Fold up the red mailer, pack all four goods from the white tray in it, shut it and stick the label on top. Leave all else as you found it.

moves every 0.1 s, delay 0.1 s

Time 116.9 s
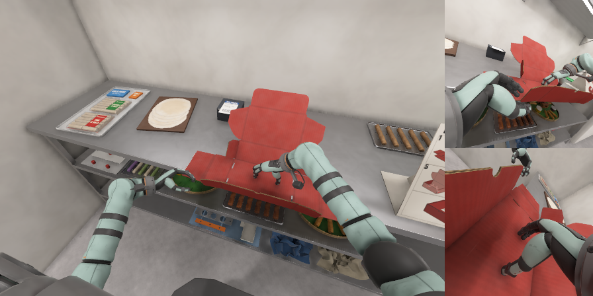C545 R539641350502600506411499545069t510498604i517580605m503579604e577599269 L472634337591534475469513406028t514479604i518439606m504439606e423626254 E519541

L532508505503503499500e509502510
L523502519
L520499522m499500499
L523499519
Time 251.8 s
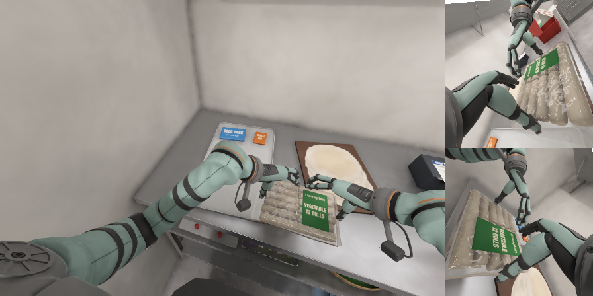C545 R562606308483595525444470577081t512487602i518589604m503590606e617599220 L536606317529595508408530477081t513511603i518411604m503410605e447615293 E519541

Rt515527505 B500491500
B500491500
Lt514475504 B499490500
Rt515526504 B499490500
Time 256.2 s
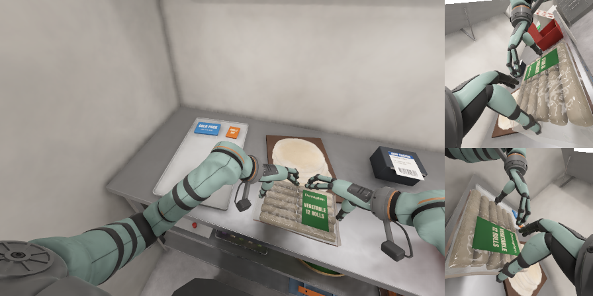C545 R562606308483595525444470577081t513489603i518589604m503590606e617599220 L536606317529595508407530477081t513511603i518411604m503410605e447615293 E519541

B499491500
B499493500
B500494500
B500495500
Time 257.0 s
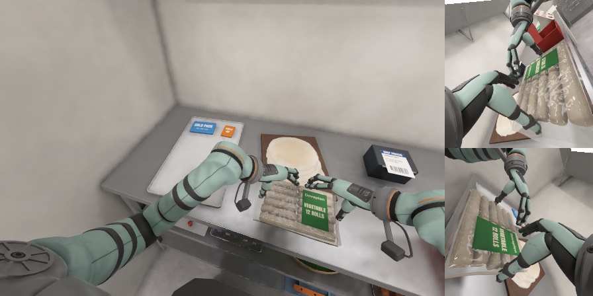C545 R562606308483595525444469577081t513489603i518589604m503590606e616599221 L536606317529595508407530477081t513511603i518411604m503410605e446615293 E519541

B500497500
B500496500
Rt515527504 B500495500
B500493500
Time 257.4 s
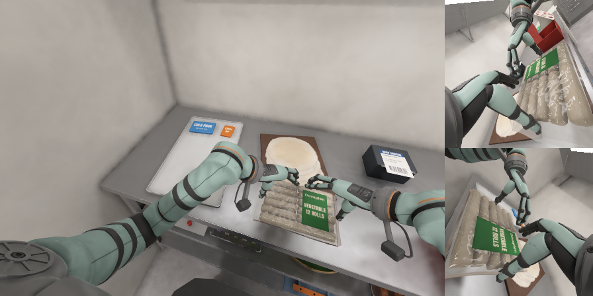C545 R563606308483595525443470577081t513489603i518589604m503590606e617599221 L536606317529595508407530477081t513511603i518411604m503410605e446615293 E519541

Lt515474504 B500492500
B500491500
Lt515475504 B500490500
B499490500
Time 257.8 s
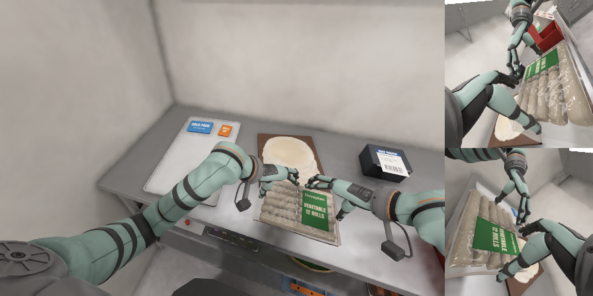C545 R563606308483595525443470577081t513489603i518589604m503590606e616599221 L536606317529595508407530477081t513512603i518411604m503410605e446615293 E519541

B499490500
B500490500
B500491499
B500491499
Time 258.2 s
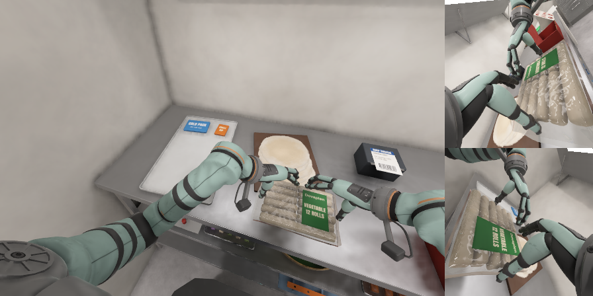C545 R562606308483595525444469577081t513489603i518589604m503590606e617599221 L536606317529595509407530477081t513512603i518411604m503410605e446615293 E519541

B500492500
Lt515476504 B500494500
B500495500
B500496500
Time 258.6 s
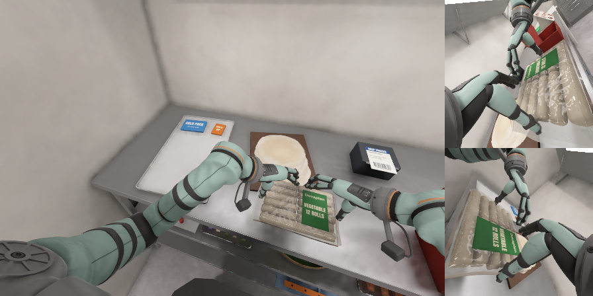C545 R562606308483595525444469577081t513489603i518589604m503590606e616599221 L536606317529595508407530477081t513512603i518411604m503410605e446615293 E519541

hold
hold
B500499500
B500497500
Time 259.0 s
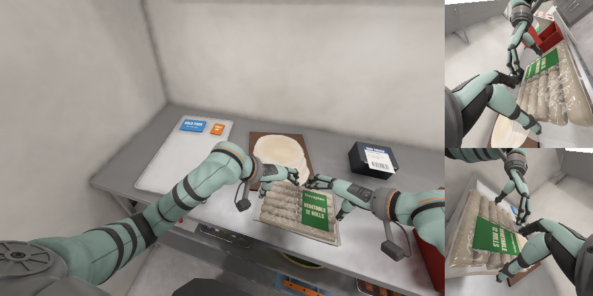C545 R562606308483595525444469577081t513489603i518589604m503590606e616599221 L536606317529595508407530477081t513512603i518411604m503410605e446615293 E519541

B500495500
Lt515477504 B500494500
B500493500
B500492500
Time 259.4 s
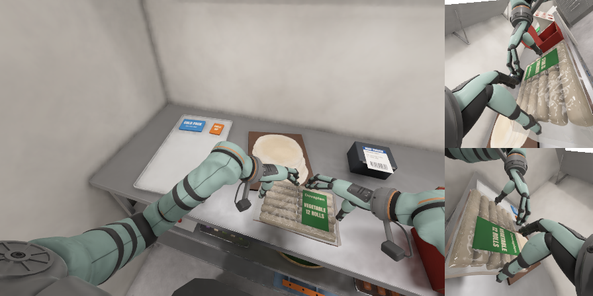C545 R563606308483595525443470577081t513489603i518589604m503590606e617599221 L536606317529595508407530477081t513512603i518411604m503410605e446615293 E519541

B499491500
B499490500
B500490500
B500490500
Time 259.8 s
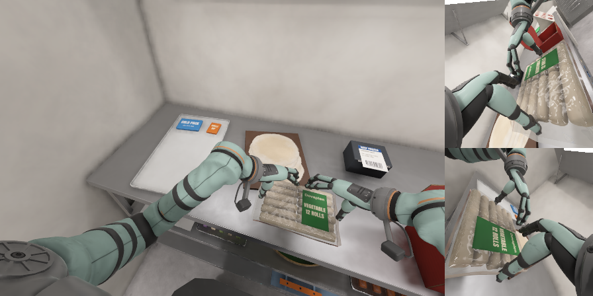C545 R563606308483595525444470577081t513489603i518589604m503590606e617599221 L536606317529595508407530477081t513512603i518411604m503410605e447615293 E519541

B500490500
Rt514527504 B500491500
B500492500
B500492500
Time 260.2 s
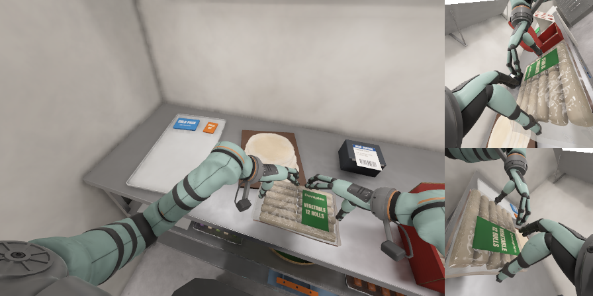C545 R562606308483595525444469577081t513489603i518589604m503590606e616599221 L536606317529595508407530477081t513512603i518411604m503410605e446615293 E519541

B500493500
B500495500
B500497500
hold
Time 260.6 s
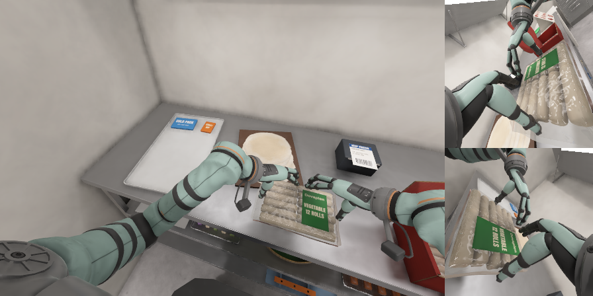C545 R562606308483595525444469577081t513489603i518589604m503590606e616599221 L536606317529595509407530477081t513512603i518411604m503410605e446615293 E519541

B500499500
B500498500
Lt514477504 B500497500
B500496500
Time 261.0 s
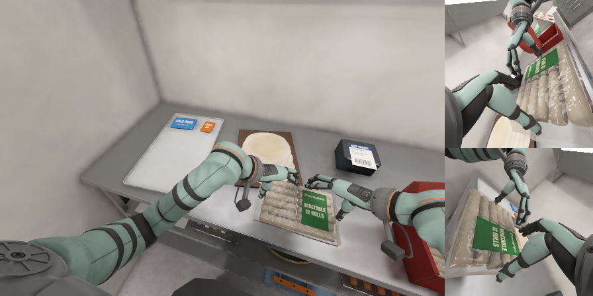C545 R563606308483595525443470577081t513489603i518589604m503590606e617599221 L536606317529595508408530477081t513512603i518411604m503410605e446615293 E519541

B500494500
B499492500
Rt513526504 B499491500
B500491500
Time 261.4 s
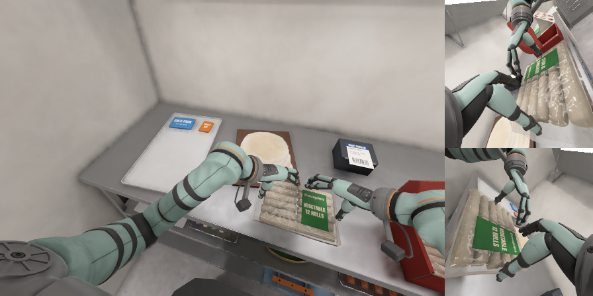C545 R562606308483595525444470577081t513489603i518589604m503590606e617599220 L536606317529595508407530477081t513513602i518411604m503410605e447615293 E519541

Lt514476504 B500491500
Lt514475505 B500490500
Rt513525504 B500490500
B500490500
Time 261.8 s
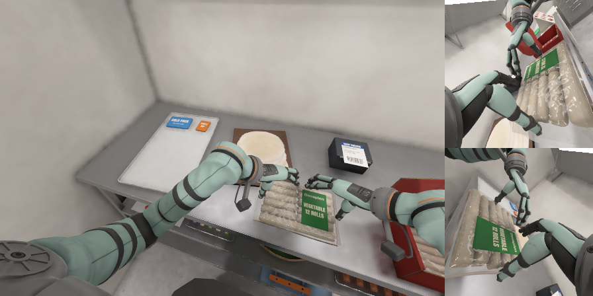C545 R563606308483595525444470577081t512490603i518589604m503590606e617599220 L536606317529595508407530477081t512513602i518411604m503410605e447615293 E519541

Lt515474505 B500491500
B500492500
Rt514524504 Lt515475505 B500492500
Lt514476504 B500493500
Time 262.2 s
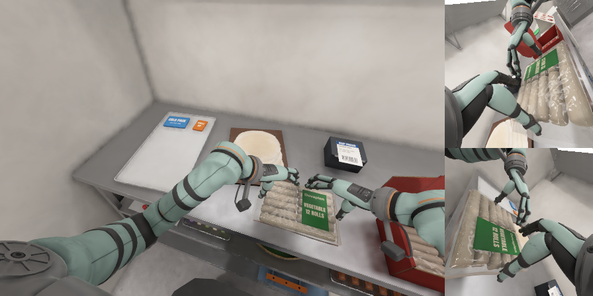C545 R562606308483595525444469577081t511489603i518589604m503590606e617599221 L536606317529595509407530477081t513512603i518411604m503410605e446615293 E519541

Lt514477504 B500495500
Lt513478504
B500499500
Lt513477504
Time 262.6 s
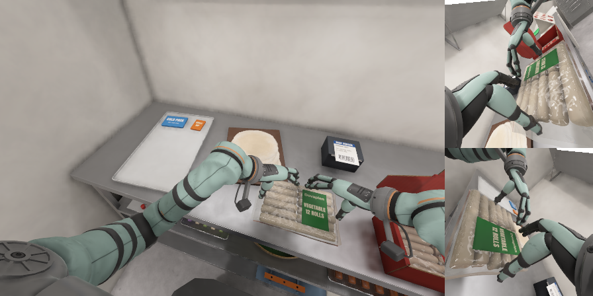C545 R562606308483595525444469577081t511489603i518589604m503590606e616599221 L536606317529595509407530477081t513513602i518411604m503410605e446615293 E519541

Rt514523504 B500498500
Lt513476505 B499496500
Lt513475505 B499495500
B500494500
